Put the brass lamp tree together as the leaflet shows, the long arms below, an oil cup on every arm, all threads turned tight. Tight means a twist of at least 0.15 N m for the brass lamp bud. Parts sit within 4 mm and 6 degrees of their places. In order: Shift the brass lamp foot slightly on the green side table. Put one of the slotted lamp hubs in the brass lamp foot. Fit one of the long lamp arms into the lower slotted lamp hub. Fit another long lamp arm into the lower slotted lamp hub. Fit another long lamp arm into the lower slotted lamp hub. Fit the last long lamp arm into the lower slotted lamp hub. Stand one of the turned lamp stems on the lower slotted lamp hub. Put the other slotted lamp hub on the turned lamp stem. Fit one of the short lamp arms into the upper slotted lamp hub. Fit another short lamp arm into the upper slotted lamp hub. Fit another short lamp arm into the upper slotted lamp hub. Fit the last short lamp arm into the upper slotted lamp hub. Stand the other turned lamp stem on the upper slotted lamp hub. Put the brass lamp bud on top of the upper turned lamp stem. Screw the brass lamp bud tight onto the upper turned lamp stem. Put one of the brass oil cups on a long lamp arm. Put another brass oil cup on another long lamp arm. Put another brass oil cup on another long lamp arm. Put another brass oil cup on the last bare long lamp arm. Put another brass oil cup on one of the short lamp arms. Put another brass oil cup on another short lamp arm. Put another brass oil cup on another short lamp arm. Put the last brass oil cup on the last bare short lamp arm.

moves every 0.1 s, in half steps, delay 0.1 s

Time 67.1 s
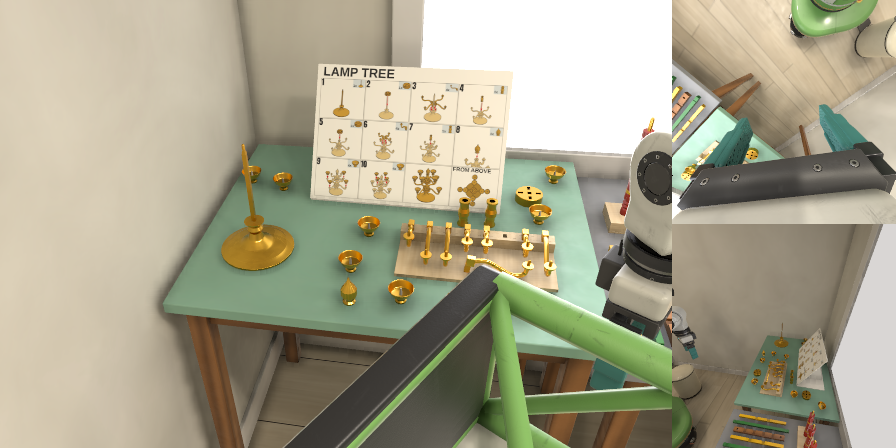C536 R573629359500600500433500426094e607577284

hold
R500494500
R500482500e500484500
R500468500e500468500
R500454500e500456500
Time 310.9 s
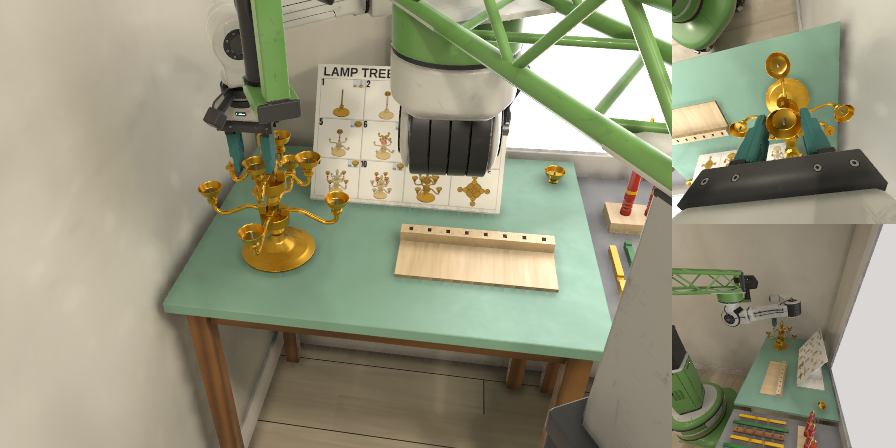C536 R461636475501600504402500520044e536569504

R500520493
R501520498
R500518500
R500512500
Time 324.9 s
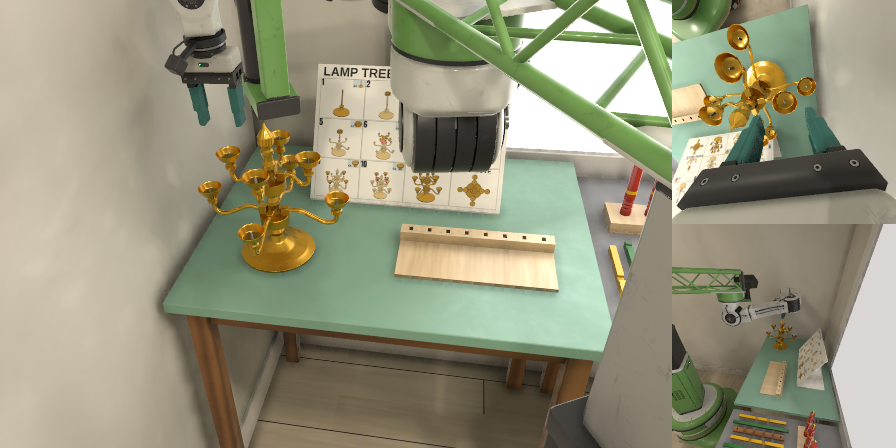C536 R445621496504600500402504521058e525565504

R498464499
R500478500
R500490500
hold
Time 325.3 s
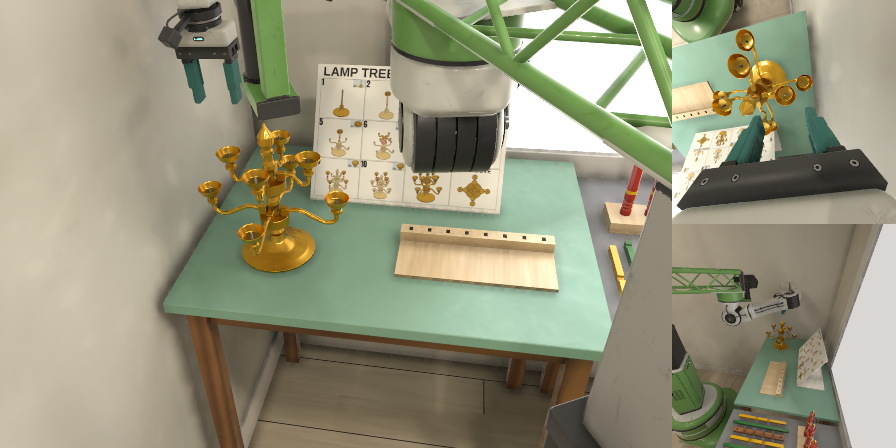C536 R445612496504600500402504521058e524561502

hold
hold
hold
hold
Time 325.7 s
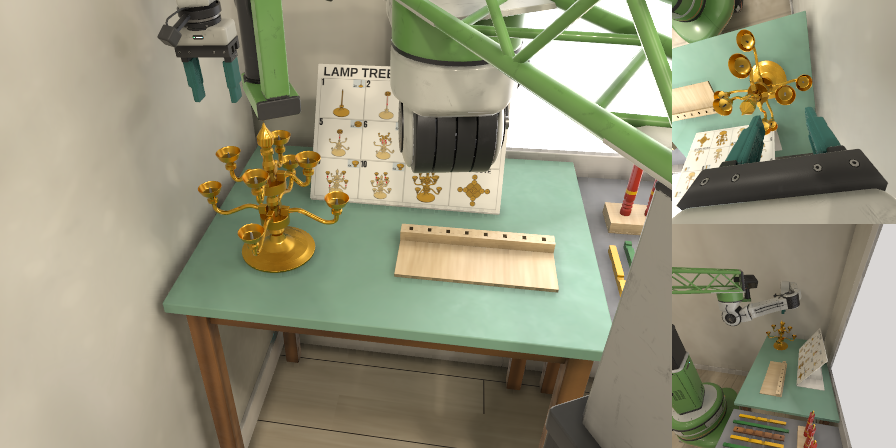C536 R445612496504600500402504521058e524560502

hold
hold
hold
hold
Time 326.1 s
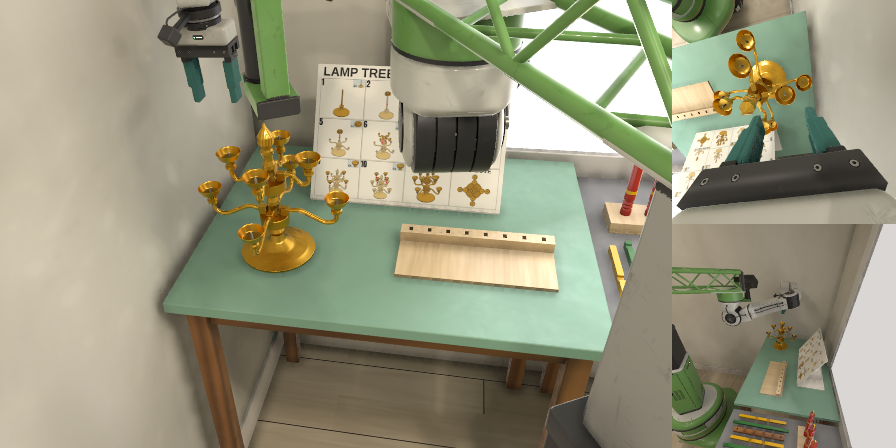C536 R445612496504600500402504521058e524560502

done
